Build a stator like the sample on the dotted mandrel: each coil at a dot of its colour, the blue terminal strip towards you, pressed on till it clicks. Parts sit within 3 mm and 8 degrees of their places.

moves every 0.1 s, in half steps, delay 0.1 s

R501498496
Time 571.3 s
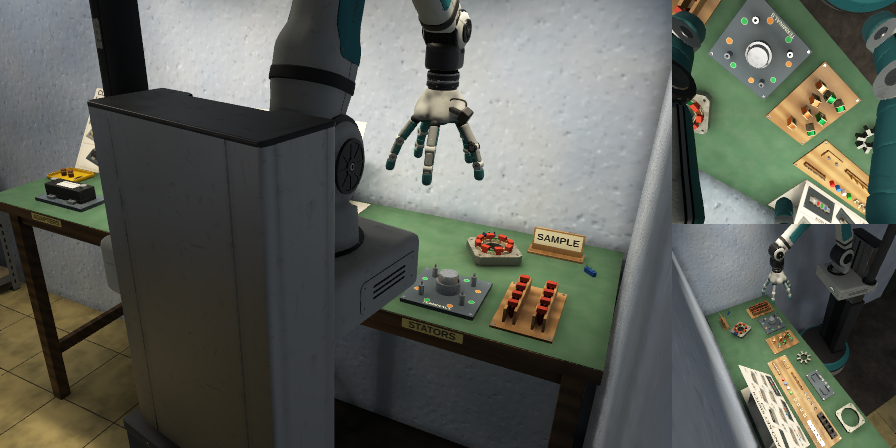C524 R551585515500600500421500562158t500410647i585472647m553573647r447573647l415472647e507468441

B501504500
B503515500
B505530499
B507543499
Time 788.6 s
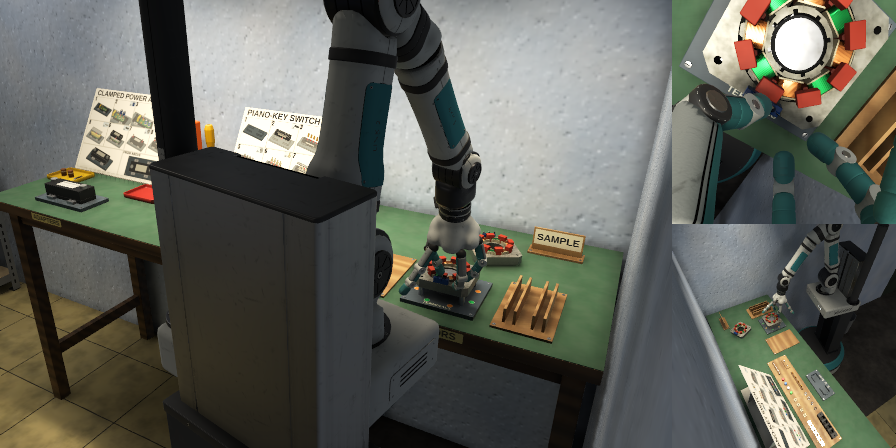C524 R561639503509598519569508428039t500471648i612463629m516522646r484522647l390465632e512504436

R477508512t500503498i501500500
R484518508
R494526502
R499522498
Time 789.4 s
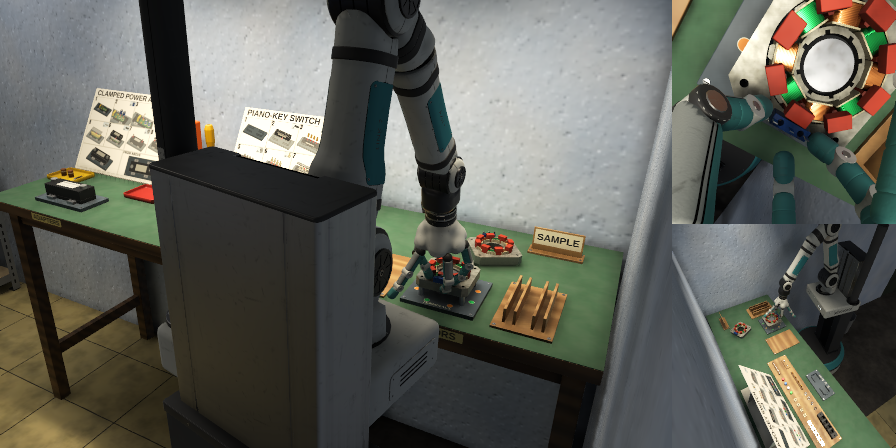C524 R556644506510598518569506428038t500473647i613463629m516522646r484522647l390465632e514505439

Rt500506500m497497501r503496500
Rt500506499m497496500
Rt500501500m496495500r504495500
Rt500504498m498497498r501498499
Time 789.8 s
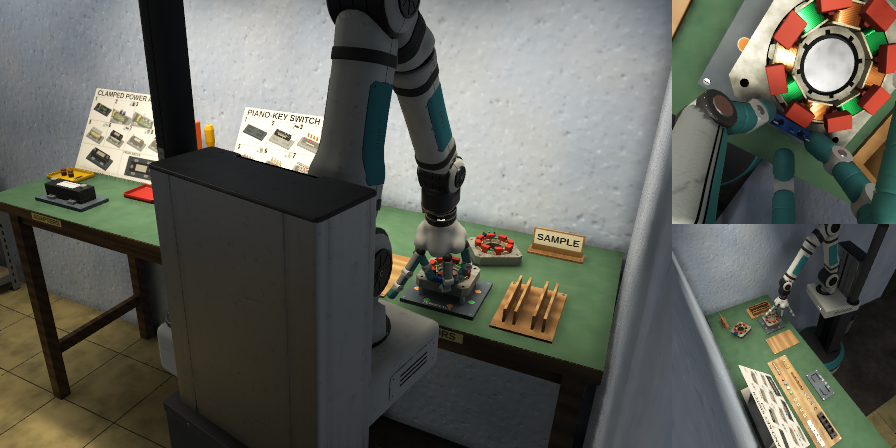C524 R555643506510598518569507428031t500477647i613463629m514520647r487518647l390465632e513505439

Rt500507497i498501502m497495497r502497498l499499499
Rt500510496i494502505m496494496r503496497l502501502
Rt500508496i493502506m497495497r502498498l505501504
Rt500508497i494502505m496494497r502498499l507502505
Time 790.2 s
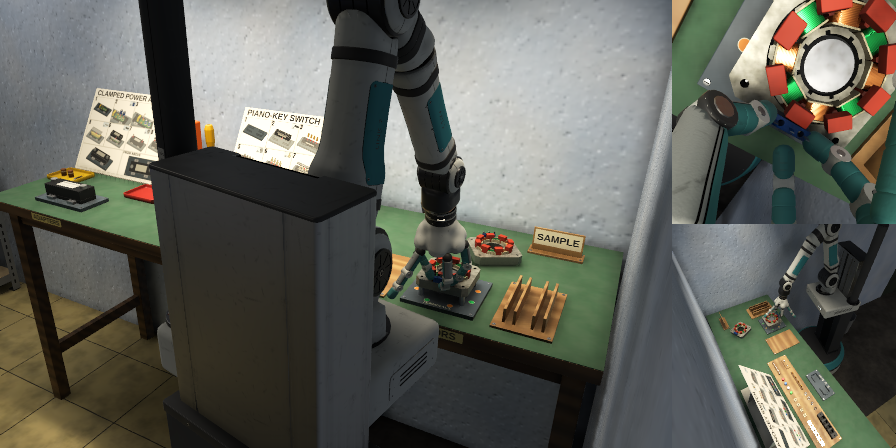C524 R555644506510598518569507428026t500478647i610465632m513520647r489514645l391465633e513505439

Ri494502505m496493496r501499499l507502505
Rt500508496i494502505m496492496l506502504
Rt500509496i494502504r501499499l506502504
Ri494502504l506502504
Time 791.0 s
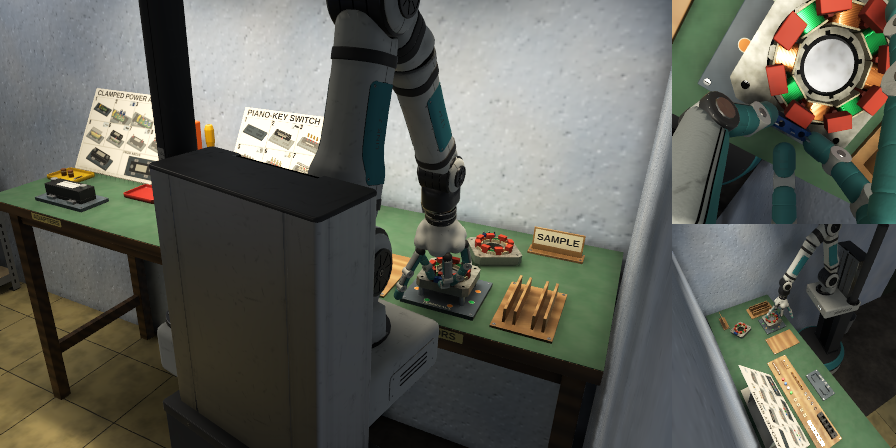C524 R555643506510598518569507428024t500479647i597469641m513520647r491512644l406469643e513505439

hold
hold
R501498497t500504498i500499500m498495498l501500500
Rt500499500i502499499m500499500l498500499
Rm501500500r500501500
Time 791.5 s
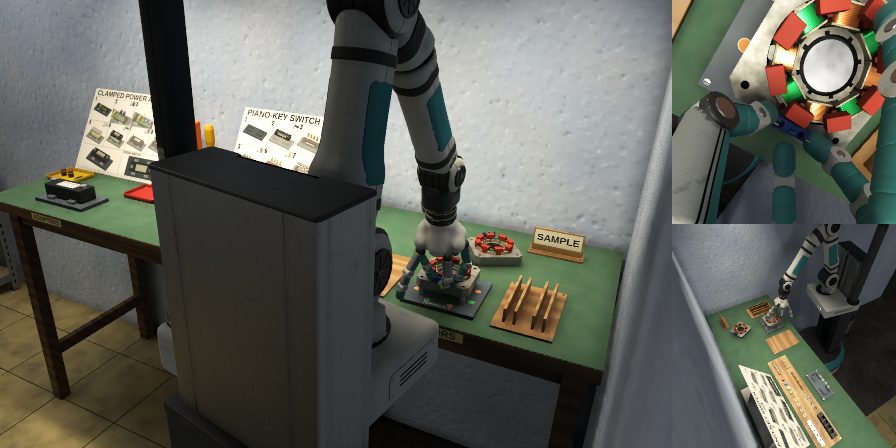C524 R556643506510598518569506428025t500478647i592470644m513520647r491512644l409470644e513505439

R501490497m501501500r499501500
R499470496t500500499r499502500
R497448492t500499499i501500500m501501499r498502500
R495424487t500495500i503499498m503504500r496505501l497499499
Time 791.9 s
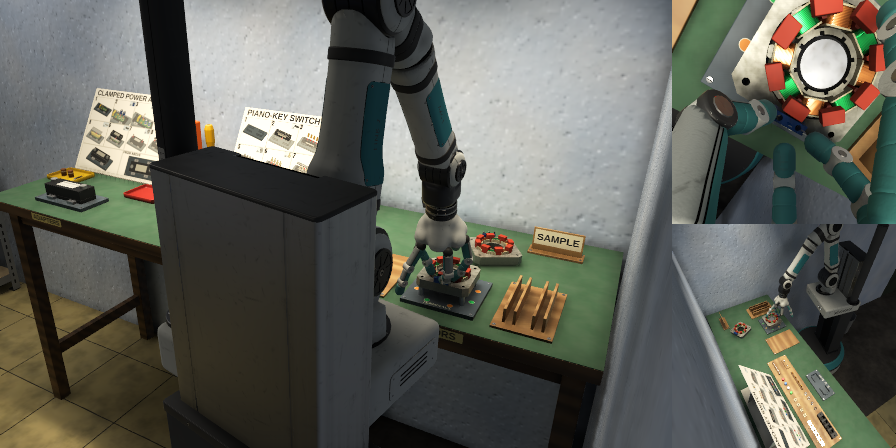C524 R555639506510598518569507428027t500477647i593469643m514521647r491513644l407470644e512504437

R491408482i511497493m503503500r495507502l489496493
R491402480t500496500i513496491m502501500r495507502l487496492
R491406480i513496491r496505502l486495489
R494422483i510497492r497503501l490497492
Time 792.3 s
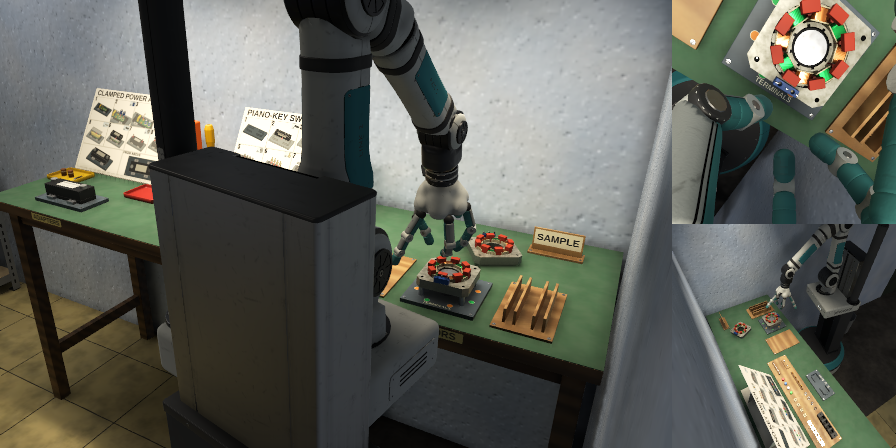C524 R553617502510598519569507428038t500472647i606466635m517524647r485520646l394466636e499503418

R495442487r498502501
R497470492i504499496l493498494
hold
R502500499l496499496
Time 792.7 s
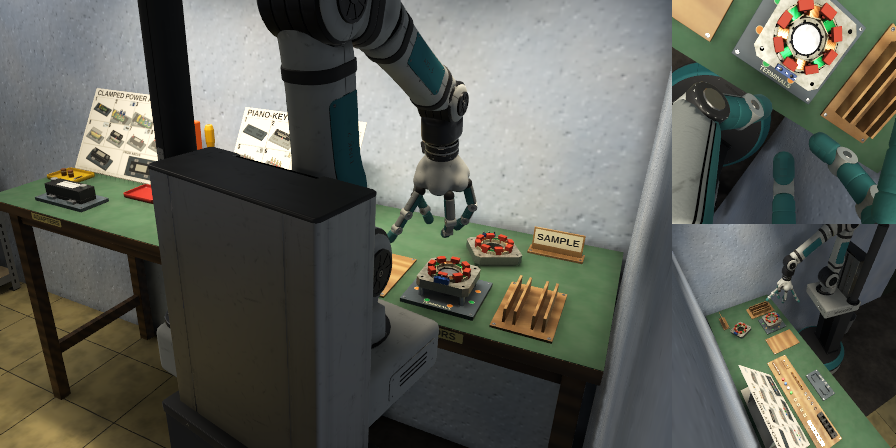C524 R552610500510598519569507428040t500472647i611464630m517523647r484522646l391465632e496504412

Rl497499497
hold
Rl498499498
Rl497499497
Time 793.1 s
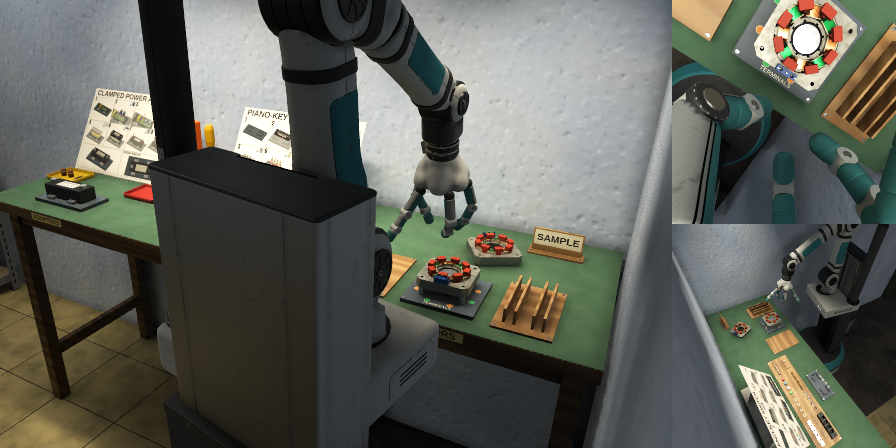C524 R553610500510598518569507428040t500472647i612464629m517523647r484522646l389464631e496504413

hold
hold
hold
hold
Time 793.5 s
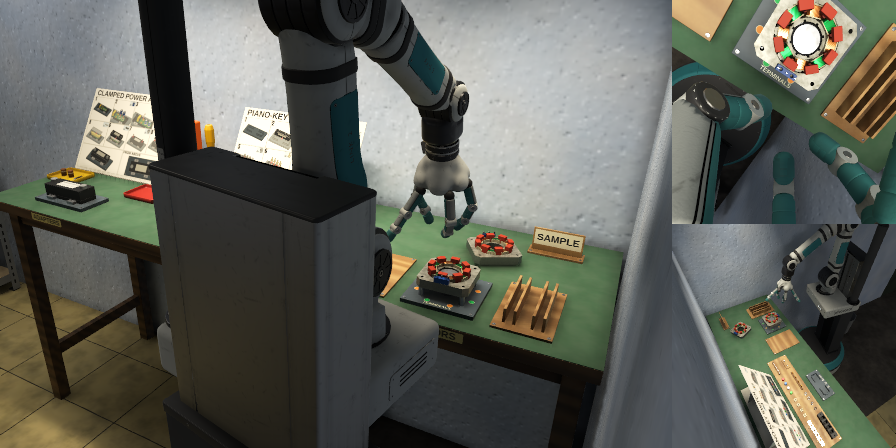C524 R553610500510598518569507428040t500472647i612464629m517523647r484522646l389464631e496504413

hold
hold
hold
hold
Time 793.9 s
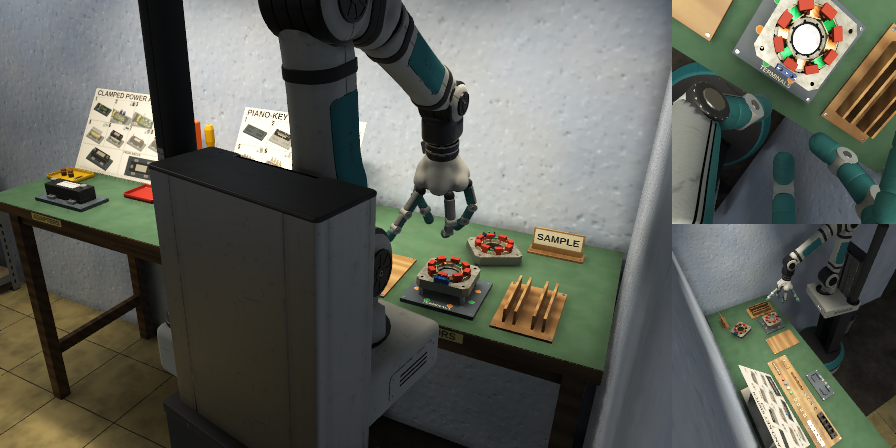C524 R553610500510598518569507428040t500472647i612464629m517523647r484522646l388464630e496504413

done
